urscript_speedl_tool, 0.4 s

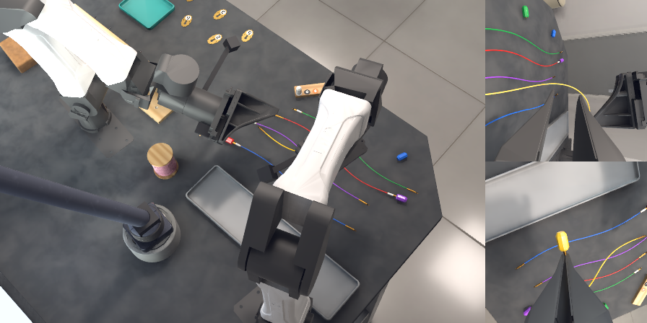R 11 939 436, -23 97 6, -60 -19 78, 2. L -37 949 585, 89 33 -32, 17 -88 -44, 27. Camera 1073, -8 89 45, 100 9 0

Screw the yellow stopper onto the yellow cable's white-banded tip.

speedl(in_tool([-0.010, -0.066, 0.017, 0.32, 0.01, -1.15]), a=5) # right
rq_move(255) # right
speedl(in_tool([0.000, 0.000, 0.000, 0.00, 0.00, 0.00]), a=5) # left
rq_move(165) # left
